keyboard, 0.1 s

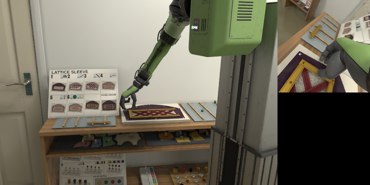R -58 486 1370, 4 100 -1, -99 4 -14, 24, tips 15 27 124, 24 66 125, 6 66 125, -10 40 66. Base. Camera 548, 0 27 96, 100 0 0

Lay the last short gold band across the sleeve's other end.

> a18 r4 w4 i1 e2 j1 x1
